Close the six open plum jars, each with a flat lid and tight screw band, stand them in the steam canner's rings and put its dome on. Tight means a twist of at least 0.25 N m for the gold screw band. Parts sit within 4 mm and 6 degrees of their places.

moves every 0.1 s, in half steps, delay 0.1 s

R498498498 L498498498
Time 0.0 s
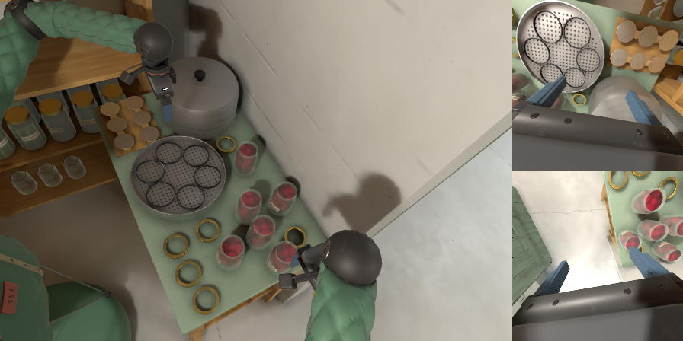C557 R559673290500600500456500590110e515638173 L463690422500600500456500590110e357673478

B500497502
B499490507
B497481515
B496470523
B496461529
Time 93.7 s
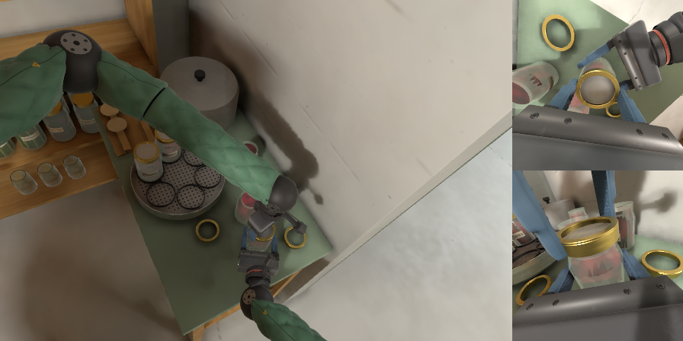C557 R544734348507517598600500493077e594647209 L543721342500600500421500439071e431619379

L498502500500604500500e511506494
L496502501500606500500
L498502498500608500500e515510492
L498502500500610500500
L498504500500610500500e515508492
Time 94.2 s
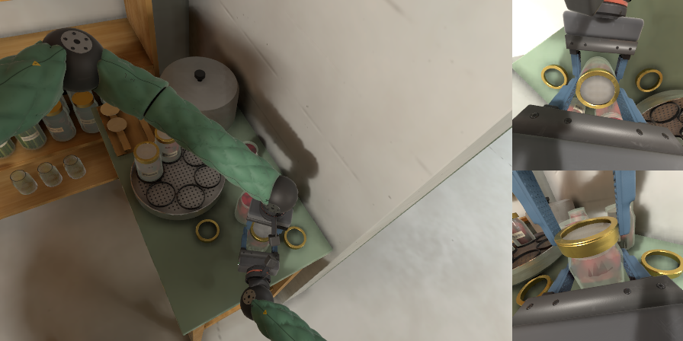C557 R544734348507517598600500493077e594647209 L543721342500600500405500531071e431618379

L496504499500610498500
L496504499500612500500e511506494
L496502501500610500500
L498504500500608500500e515512492
L498504500500608500500
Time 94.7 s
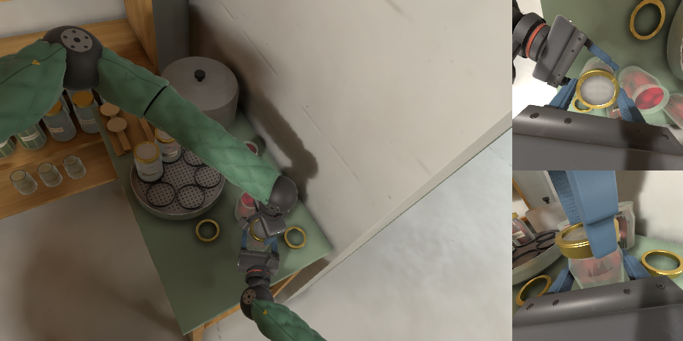C557 R544734348507517598600500493077e594647209 L543721342500600500475500597071e432617379

L496504501500610500500e515510492
L496504499500608500500
L498504500500608500500e511510494
L498504500500608500500
L498504500502610500500e515510492
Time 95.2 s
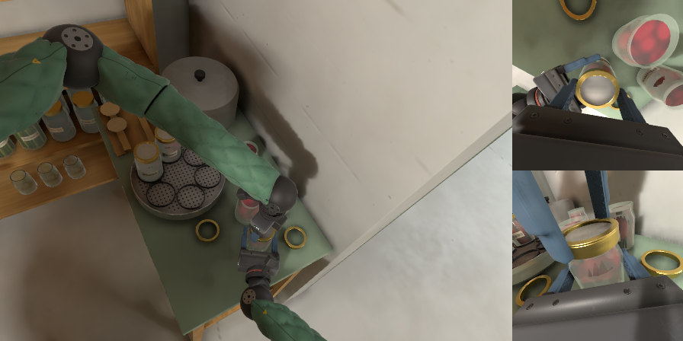C557 R544734348507517598600500493077e594647209 L543721343500600500576500565071e432616378

L498504500500610500500
L498504500500610500500e515510492
L496504499500608500500
L498504498500610500500e509512494
L498504498500610500500
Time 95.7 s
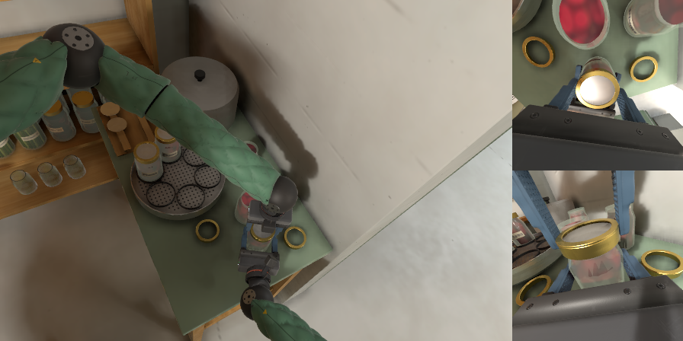C557 R544734348507517598600500493077e594647209 L543721343500600500598500480071e433615378

R496494499 L498504498500610500500e515512492
L498504498500610500500
L498504498500610500500e515512492
L496504499500602500500
L498504498500594500511
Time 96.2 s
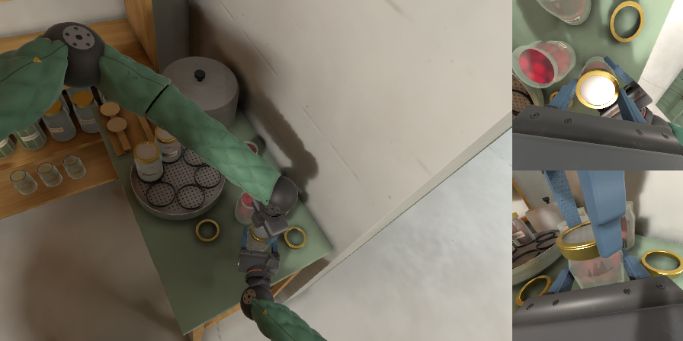C557 R544734348507517598600500493077e593647209 L544722343500600500537500407071e433614378

L498504498500562500500e509514494
L498504498500524500500
hold
L496494501500498500500
L494492501500470500500
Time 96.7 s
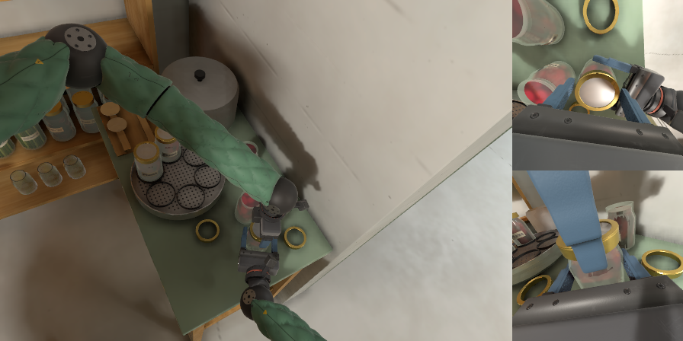C557 R544734348507517598600500493077e594647209 L544723342500600500501500400082e433615378

L494492499500434500500e509510494
L496494499500410500500e507510495
L498496498502400500500
L498498498502392500500e507518495
L498496498500390500500e509514494
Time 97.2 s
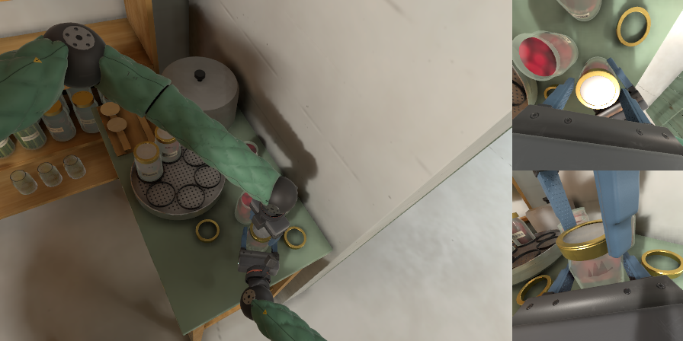C557 R544734348507517598600500493077e594647209 L543722342500600500565500424082e433614378

L498496500500390498500
L496498501500390500500e509516494
L496496499500394500500
L498496498500392500500e509514494
L498498498500394500500
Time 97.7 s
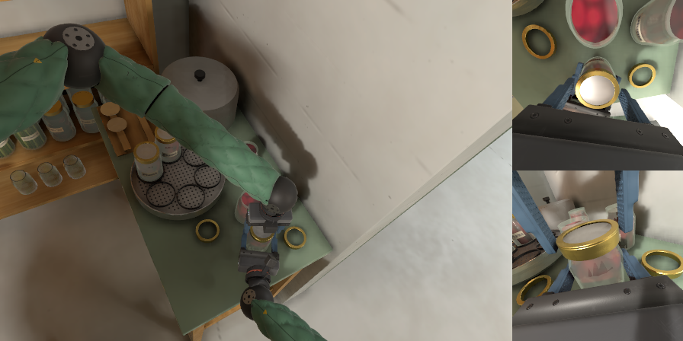C557 R544734348507517598600500493077e594647209 L543722342500600500599500515082e432615378

L498496498500390500500e509516494
L498496498500390500500
L498496500502400500500e507512495
L496498501500410500460
L498496498500440500460
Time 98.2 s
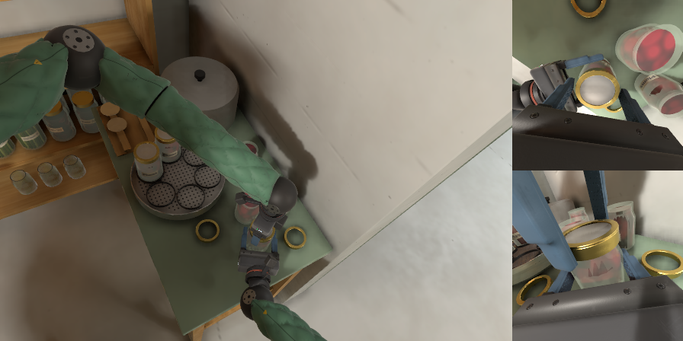C557 R544734348507517598600500493077e594647209 L543722343500600500535500594078e432616378

L496498499500478500460
L498498500500496500490
L498496500500502500490e515506492
L498498498500530500490e515506492
L496500499500566500500
